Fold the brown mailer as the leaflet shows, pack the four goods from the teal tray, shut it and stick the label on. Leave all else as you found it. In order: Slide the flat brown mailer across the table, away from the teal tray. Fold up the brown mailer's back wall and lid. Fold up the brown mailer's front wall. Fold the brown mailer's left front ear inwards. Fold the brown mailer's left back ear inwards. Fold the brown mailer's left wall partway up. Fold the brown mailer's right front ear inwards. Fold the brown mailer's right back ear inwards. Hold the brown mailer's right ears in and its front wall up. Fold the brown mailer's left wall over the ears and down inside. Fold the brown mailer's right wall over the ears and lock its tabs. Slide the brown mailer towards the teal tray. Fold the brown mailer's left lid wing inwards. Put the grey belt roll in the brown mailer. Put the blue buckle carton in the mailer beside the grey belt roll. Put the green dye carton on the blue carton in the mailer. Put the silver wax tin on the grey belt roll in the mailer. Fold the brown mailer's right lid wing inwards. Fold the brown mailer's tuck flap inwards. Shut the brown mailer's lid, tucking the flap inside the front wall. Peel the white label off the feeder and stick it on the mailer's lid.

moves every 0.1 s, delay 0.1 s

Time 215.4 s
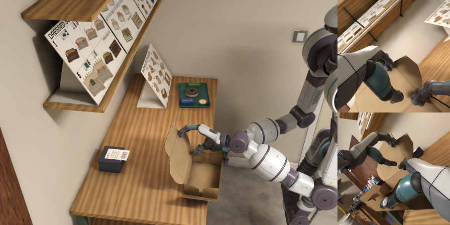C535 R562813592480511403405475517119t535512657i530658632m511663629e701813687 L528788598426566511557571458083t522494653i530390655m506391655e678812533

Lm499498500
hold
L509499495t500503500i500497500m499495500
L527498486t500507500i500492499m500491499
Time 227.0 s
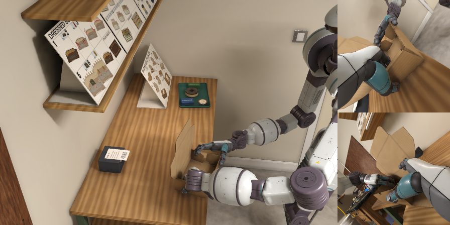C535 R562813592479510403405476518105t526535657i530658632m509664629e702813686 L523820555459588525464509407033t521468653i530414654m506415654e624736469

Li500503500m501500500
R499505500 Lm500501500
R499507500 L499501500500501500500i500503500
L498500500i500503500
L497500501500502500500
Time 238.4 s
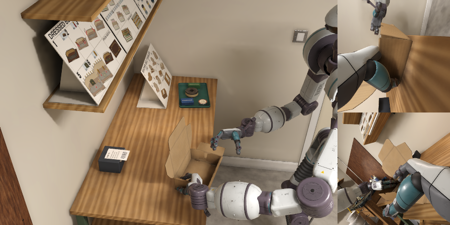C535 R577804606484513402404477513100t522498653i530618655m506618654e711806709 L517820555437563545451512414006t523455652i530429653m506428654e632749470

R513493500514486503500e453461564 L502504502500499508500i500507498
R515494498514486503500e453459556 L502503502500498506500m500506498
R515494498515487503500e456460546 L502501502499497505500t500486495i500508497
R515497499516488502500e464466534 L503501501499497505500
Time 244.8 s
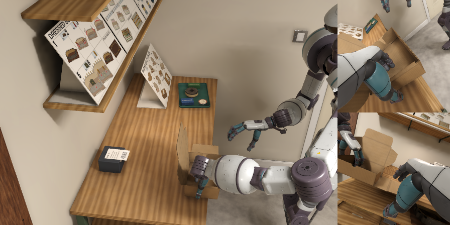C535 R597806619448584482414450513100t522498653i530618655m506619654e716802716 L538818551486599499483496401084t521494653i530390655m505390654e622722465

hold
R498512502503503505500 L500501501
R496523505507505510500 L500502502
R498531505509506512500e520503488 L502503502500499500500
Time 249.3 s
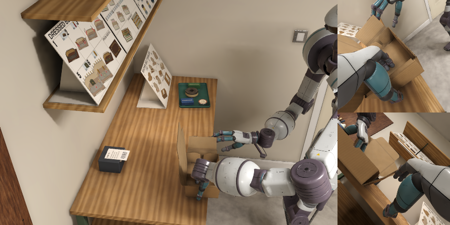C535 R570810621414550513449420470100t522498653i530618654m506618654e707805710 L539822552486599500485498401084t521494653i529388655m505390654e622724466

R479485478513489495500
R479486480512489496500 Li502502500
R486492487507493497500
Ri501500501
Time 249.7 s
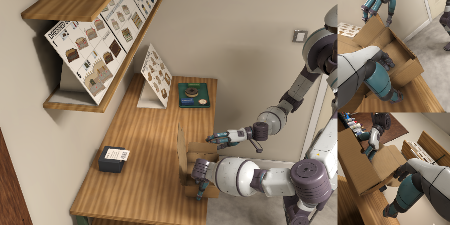C535 R562804613416553511449430450100t522498653i530619654m506618654e691804713 L539822552486599500485498401084t521494653i530388654m505390654e622724466

R500501499500499499500
Li502502501
Li502503501
R498500499501499500500t500501500m500498500
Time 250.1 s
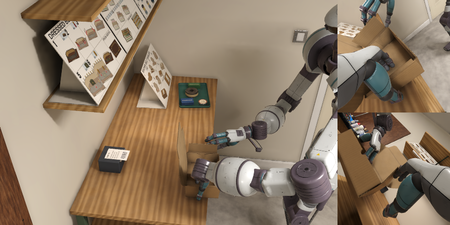C535 R561804612416554510449431449101t522498653i530619655m506618654e688803714 L539822552486599500485498401084t521494653i530389654m505390654e622724466

R491498496504496499500t500505500i500496500m500495500
R483496493507492498500t500508500i500493500m500491500
R478494491509489497500t500510500i500490500m500490500e453480521
R477495490510488496500t500510500i500490500m500489500
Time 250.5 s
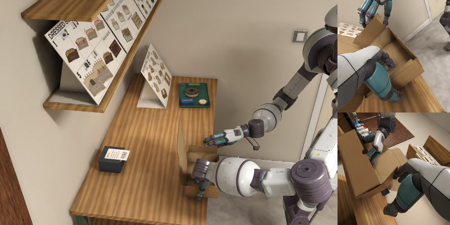C535 R557802610416554508452435441088t522504653i530613655m506612654e682801716 L539822552486599500485498401084t521494653i530389655m505390654e622724466

R478497490510487496500t500510500i500491500m500489500 Li501503500
R479498489509486496500t500510500i501491500m500489500
R480501488509485495500t500509500i501491500m500489500
R480504488509484495500t500509500i501495500m500495500
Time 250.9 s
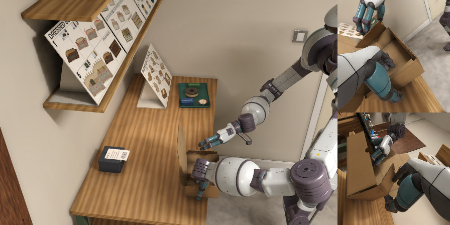C535 R549801606418557500462446425061t522516653i529598655m506598654e663791724 L539822552486599500485498401084t521494653i530390654m505390654e622724466

R481508488509484494500t500502500i500495500m500496500
R483510490509484493500t500502500 Li500503501
R486511492510485492500m500499500
R488512495512486492500t500507499i501495499m500497499
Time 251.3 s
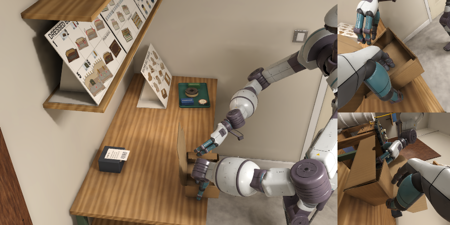C535 R542804600424564491478461411050t522521654i529592655m506592654e638771732 L540822552486599500485498401084t521494653i530389655m505390654e622724466

R491514497513488491500t500513498i501492499m500496499e447441505
R493515499514490491500t500501500i501501500m500501500e450441500
R495516500513492491500i500503501m500502501
R495516499511493491500t500495501i500505501
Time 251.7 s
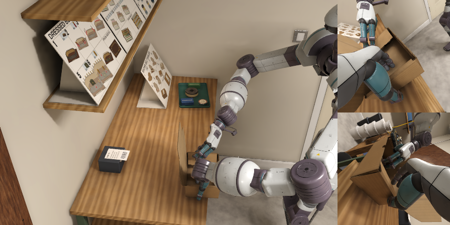C535 R540809600431572492488477403043t521527653i530590654m506591654e623755733 L540822552486599500485498401084t521494653i530390655m505390654e622724466

R497511499507495494500t500498500i500503500 Li501503500
hold
R500502500501500498500
R500501500i501499500 Li501504500
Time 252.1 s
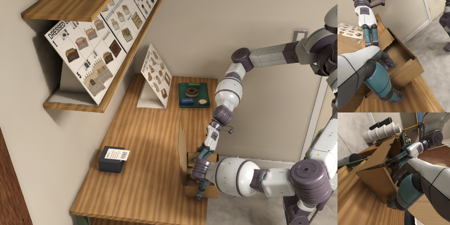C535 R539813599436576494492486401049t521524653i529594655m506592655e614744731 L540822552486599501485498401084t521494653i530390655m505390654e622724466

hold
Rt500504500i501500500m500496500
R498502500501499499500t500505500m500495500
R497502501501498498500m500495500
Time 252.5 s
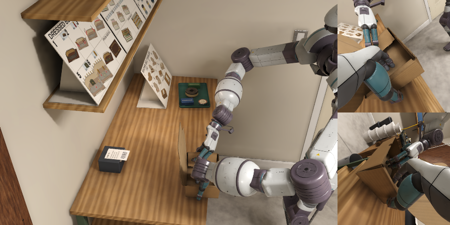C535 R539813599436577495491486401046t521526653i530595655m506590655e614743730 L540822552486599500485498401084t521494653i530390654m505390654e622724466

R496502501501498497500t500504500i500499500m500495500
R496503501501499497500
R496503500502499498500t500499500i500499500m500499500
R496504500502499498500t500504499i500495499m500499499
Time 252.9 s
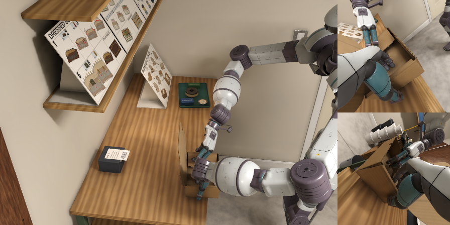C535 R538813600439579494493487401040t522529653i530595655m506585655e611739730 L540822552486599500485498401084t521494653i530390654m505390654e622724466

R495503500501499498500
R495503501501499497500t500505499m500498499
R496503500501499497500m500499500
R496502500501499498500t500505499i499496500m500499500
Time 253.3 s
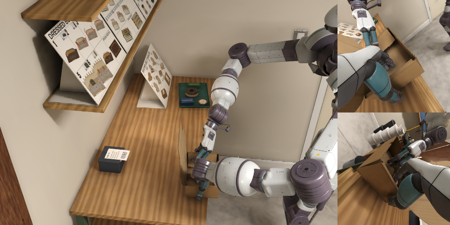C535 R537814600442581494494489401037t522531653i530593654m506584654e609735729 L540822552486599500485498401084t521494653i530390654m505390654e621724466

R496503500501499498500t500505499i499495500m500499500 Li500504501
R495503500501498498500t500506499m500498500
R495503500501498497500t500507499i500495499
R496504500501499497500t500508499i500494499m500498499
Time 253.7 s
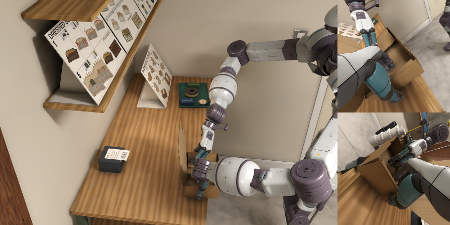C535 R536815600444582494496490401034t522533652i529591654m506582654e606731727 L540822552486599500485498401083t521494653i529390655m505390654e622724466

R497505500501500497500t501509499i500494499m500497499
R498505500t500509498i500494499m500496499 Li501503500
R499504499500500498500t501509498i500494499
R499505499499500497500t501510498i500494499m500496499 Li502503500
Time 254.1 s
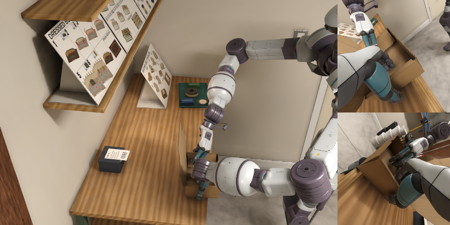C535 R535816601446584495496491400026t521536652i529587653m506580653e604727726 L540822552486599500485498401083t521494653i529391655m505390654e622724466

R499505499499500497500t502510498i500494499m500496499
R499506499500500497500t503511498i500494499m500495499 Li502502500
R499506499500500497500t503511498 Li501501500
R499505499500499497500t502506499i500499500m500498500
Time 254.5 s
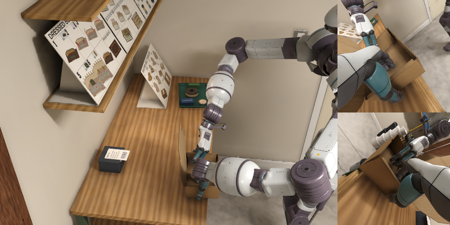C535 R535817601449586495496491400018t520540651i529581653m506577652e602725725 L540822552486599500485498401083t521494653i530392654m505390654e622724466

R499505499500499497500t502502500i500503501m500500501 Li501500501
R499506499500500497500t502499500i500505501
Rt502497501m500500501 Li501499501
Rt501497501
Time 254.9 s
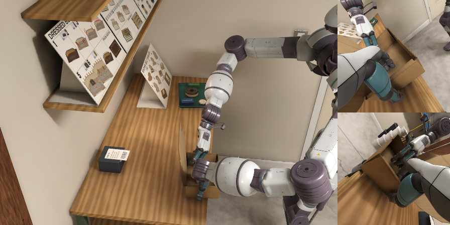C535 R535819601453588494496491400022t521539652i529584653m506578654e600721723 L540822552486599500485498401083t521494653i530391655m505390654e622724466

Rt500497501i500502501
R500501500m501500500 Li501499500
Rt500502500i500499501m500499500
Rt501513496i500492498m500496498
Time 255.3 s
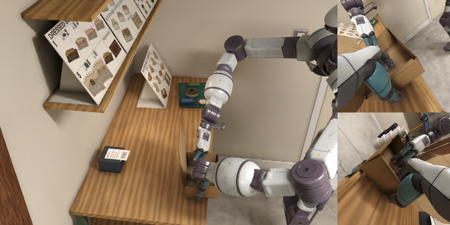C535 R535819601453588494496491400027t522536653i529587654m506579654e600721723 L540822552486599500485498401083t521494653i530391655m505390654e622724466

R498502501500499500500t502525492i500484496m500491497
Ri500486496 Li501499499
R498501500500499500500i500489497m501491497
R498501499500499500500t502522492i500488496m501490496 Li500498499
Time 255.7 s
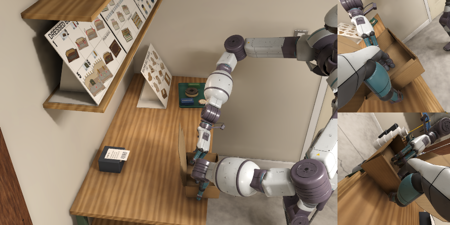C535 R535819602452588494497491400016t522542651i530580653m506577654e600721723 L539822552486599500485498401083t521494653i530391654m505390654e622724466

Rt502524491i500487496m500489496 Li500498500
R498501499t502525491i500487496
Rt502525490i500487496m500489496 Li501498501
R499501499t503526490i500488496
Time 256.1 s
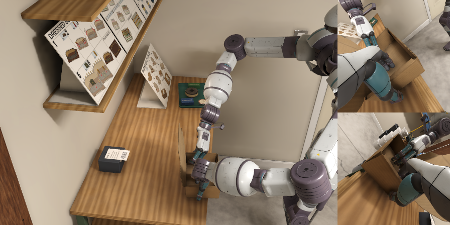C535 R534819602452588493498491400010t522544651i530576652m505574653e600720723 L539822552486599500485498401083t521494653i530391654m505390654e622724466

R500501499t503526490i499489497m501489497 Li501497501
Rt503525490i499491497m501490497
Rt503526489i499490497m501489496 Li501496500
R500500499t503527488i500489496m501488495 Li501495500
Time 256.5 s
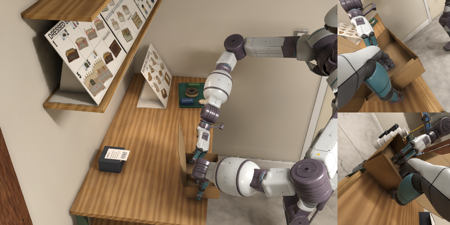C535 R534819602452588493498491400003t522548651i529571652m506572653e600719723 L539822552486599500485498401083t521494653i530392655m505390654e622724466

Rm500487495
Rt503528488i500488496
R500500499 Li501495499
hold
R499500500 Li501494499
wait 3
R499500501
hold
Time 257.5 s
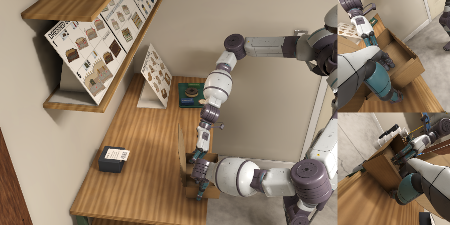C535 R535819602452588493498491400003t522548651i529571652m505572654e599719723 L539822552486599500485498401083t521494653i530390654m505390654e622724466

hold
hold
R501500500498498506500t503525490i500490496m502488495 Li500497501
R502500500497497512500t502519493i500494498m502490496
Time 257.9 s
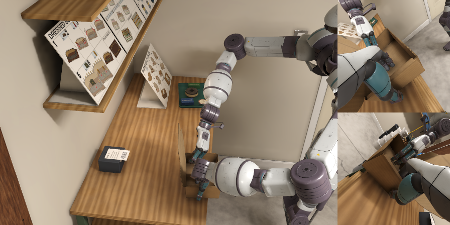C535 R534819603452588493498491400003t522548651i529571652m505572654e599719723 L539822552486599500485498401085t521494653i530388654m505390654e622724466

R504502501496496515500t501514495i500498499m501492497 Li500498501
R503500500496496516500t501511497i500499500m500493497
R503500499496496517500t500509497i500501500 Li501498500
R503501499497497517500t500507498
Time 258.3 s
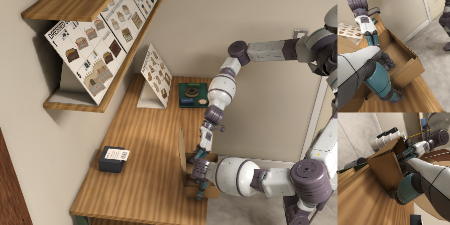C535 R535819603438577487505488401004t522547651i529573652m506572655e609734730 L540821552486599500484498401084t521494653i530389655m505390654e622724466

R503503499498498515500t500507498i500502501m501494497
R502504499499499513500t499506499
R502506498499500512500t499505498i500499500m500495497 Li500498499
R502507499500500512500i500499499
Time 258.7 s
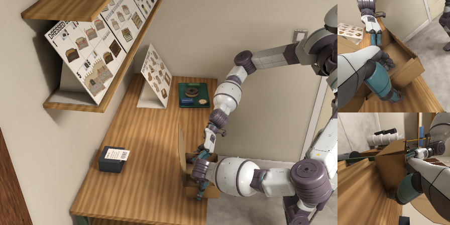C535 R535819603425563483511487401007t522546652i529575653m506571655e621751733 L539822552486599500484498401084t521494653i530389655m505390654e622724466

R502508499
R501511500t500506498i500501500m500498499 Li501498500
Li501499500
R500512500
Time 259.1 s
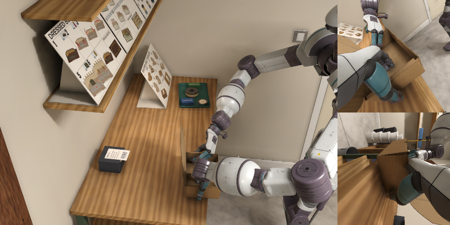C535 R535819603421558484511488401007t521545652i529574653m505571654e625756733 L540821552486599500485498401084t521494653i529389654m505390654e622724466

R501512499
R501512499500499507500 Li502499500
R501512499
hold
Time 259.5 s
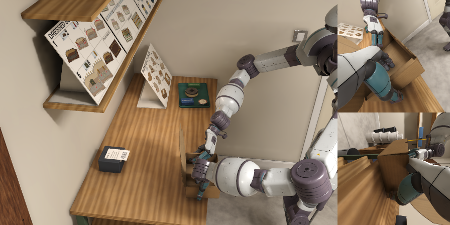C535 R535819603422560484511487401007t521545652i529574653m506571654e624755733 L540822552486599500485498401084t521494653i529389654m505390654e622724466

Li502499501
hold
hold
R501509498502500507500t502510497i500498499m501496498 L500487498498498500500
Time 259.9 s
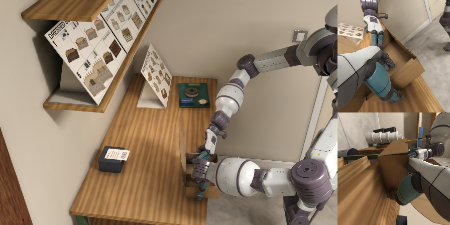C535 R535820603422561484510487401007t521545652i529574653m506572654e624755733 L540822552486599501485498401084t521494653i530389655m505390654e622724466

R501508498504502505500t502512497i500496499m501495498 L500470496498496500500i502499500
R500505497504503505500 L498456495498495501500i500501500
R500503497504504504500t503511497 L500455495499495501500i499501500
R500502497504505502500i500497499m500493497 L501457496500495500500
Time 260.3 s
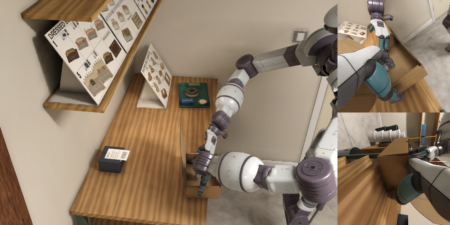C535 R535820603423562488507490401005t520547652i530573653m506572654e623755732 L540810551486599498490496401084t521494653i531389655m505390654e624719463

R499500497504505500500t502512496i500496499 L500460496500495500500
Rm500493498 L500476497500497499500
L500492498
L501501501
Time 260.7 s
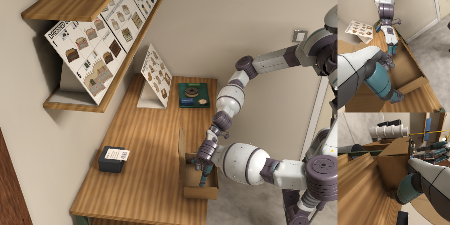C535 R534819602422563495502495400005t521547652i530573653m506572655e622756730 L540796549486599497496497400084t521494653i530390655m505390654e628713458

Rt501510497i500497499
Rt501507498i500499500m500495498
Rt501508498i500498500
Rt501510497i500497499m500494498
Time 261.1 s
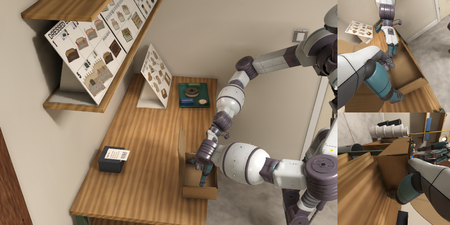C535 R534819602422563495502495400005t521547652i530573653m506572655e622757730 L540796549486599497496497400084t521494653i530390655m505390654e628712459

R502503500t501509497i500498499m500495498 L500504500
R503504500i500497499m500494498 L500505500
R502504500
hold
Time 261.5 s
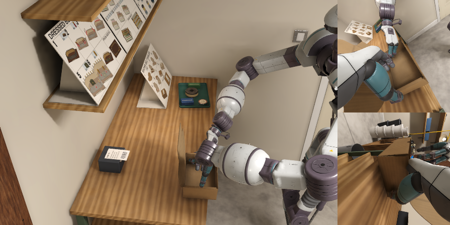C535 R535820602422563495502495400005t521547652i530573653m505571655e623757730 L540797549486599497496497400084t521494653i530390655m505390654e628713459

Rt501511497i500496499
Rt501513496i500495499m501493498
R501503501t501514495i500495498m501493497 L500501501t500498500m500501500
R501503511500502500500i500495498 L497500509501500498500t500494500i500504500m500505500e492498505
R502503522500503500500i500494498m500492497 L494499518501500496500t500491500i500507500m500508500
R502503530500504500500 L492498524502501495500t500489500i500510500m500510500
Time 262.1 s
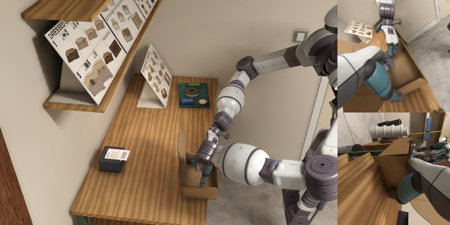C535 R535820603422563495502494400004t521547652i530573653m506571655e623757731 L540797550487599498496497400081t521492653i530390655m505392654e627713459

R501503532500504500500 L492499526502501494500t500489500i500511500m500511500
R501502531500504500500e516497518 L492498525502501494500t500490500i500511500m500511500
R501502531500504500500e517497518 L491498525502500494500t500492500i500506500m500505500
R501502530500504501500e517498517 L491498524502500495500t500498500i500505500m500505500
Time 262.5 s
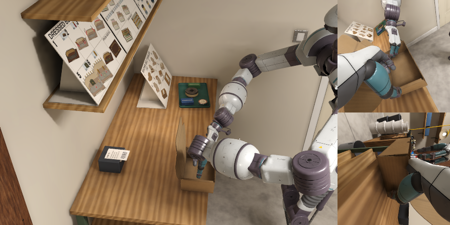C535 R536820615422563499496494400004t520547652i530573653m505571655e630756738 L537796561495600500494500400054t521479653i530404655m505405654e618714466

R502502530500505501500 L492499525502500495500t500498500i500504500
R502502531500505500500 L492498525502501495500t500501500i500503500m500501500
R502502531500504500500 L492497525502501494500t500494499i500505499m500502499
R501502531500504500500 L491498525502501494500t500499500i500501500m501500500
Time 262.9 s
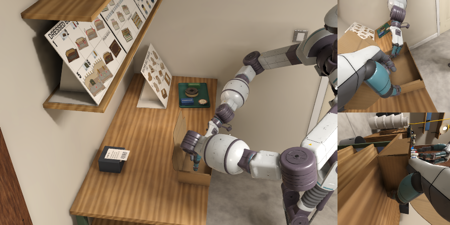C535 R537820627422563504490494401004t521547652i530572653m505571655e636755745 L534795571502600503494503400046t522476653i530409655m505409654e611716473

R501501530500504500500 L491498525502500495500t500497500i500503500m500502500
R501501530500504500500 L491498525502500495500t500501500i500498500m500500501
R501501531500504501500 L492498524502501495500t500501500
R502501530500504501500 L492499524502501494500m500499500
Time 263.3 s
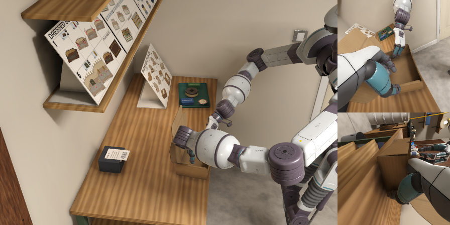C535 R537820639423563508485494401004t521547652i530572653m505571655e643753751 L531793581510599506494507400041t522473653i530412655m506411654e603718482

R502501530500504500500t500510497i499498499m501494497 L492499525502500494500
R501501529500504500500t500511497i499497499m501493497 L492498525502500495500
R501501530500505500500t501513496i500495499 L492498525502501495500
R502501529500505500500t500511496i500496499 L492498525502501495500
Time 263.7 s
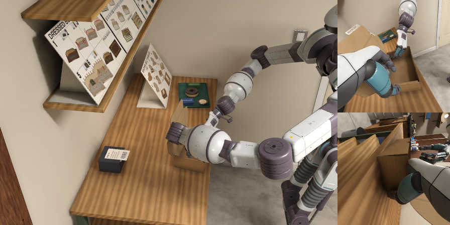C535 R538820651423563513479494402005t520547652i529573653m506571655e650751756 L528792591518598509493510401044t521474653i530410654m506410654e597720491

R502501530500504501500t501513496i500495499 L492498525502501495500
R501501530500504501500t501514495i500494498m501492497 L492498525501500495500
R501501530500504500500 L492498525501500494500
R501500529500504500500e513491510 L491498525502501495500
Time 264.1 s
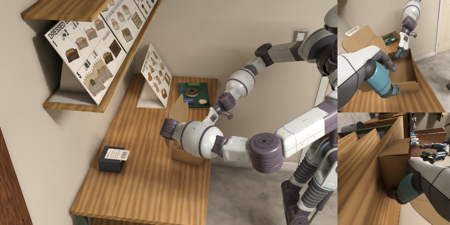C535 R539820663424563517473494404004t520547652i530572653m506571655e657749761 L525791601525596511493513401044t521474653i530410654m506410654e591722502

R501500529501504500500e513491510 L491499524502501495500
R501500526501504500500t500509497i500497499m500494497e513493508 L492499522502499495500
R501501523500503500500i500498499e511495507 L493499518502496495500
R501500515500502501500e508497505 L495498510503491495500
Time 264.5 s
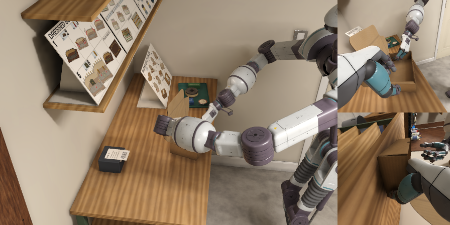C535 R540820675426563522468495405004t521547652i530573653m506571655e662746765 L522790611533593513494516402044t521474653i530410654m506410654e586724513

R501501507 L496500501503486495500
Rt500510497i500496499 L497500495504483495500
Rt500512496m500493497 L497500494504482495500
R500500499500500500500t500509497i500497499m500494498 L498502494504481495500
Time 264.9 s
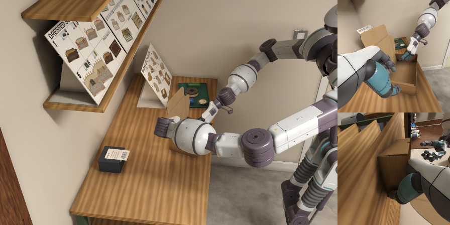C535 R540820679426563523466495406005t521547652i530573653m506571655e664745766 L520789614537590523511520403044t521474653i530410654m506410654e588726511

L498500495504481495500
L498500495504481495500
L499501495504482495500
L499501494504482495500
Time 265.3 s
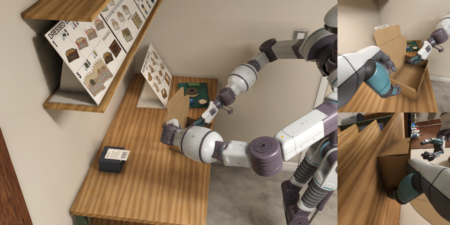C535 R540820679426563523466495406005t521547652i530573653m505571655e664745766 L519789612536586537538523410044t521474653i530410654m506410654e593728501

Rm501494497 L498501495504482495500
L498500495504482496500
L499501495504481496500
L499500495504481495500
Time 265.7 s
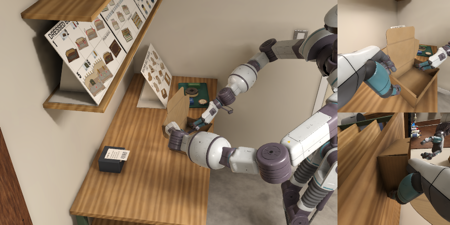C535 R540820679426563523466495406005t521547652i530573653m506571655e664745766 L518789611531581549560523424044t521474653i530410654m506410654e599728492

L499500495504482495500e509489483
L498500495504482495500e506482485
L499501496504482495500e502474488
L499500497503482495500e499468492
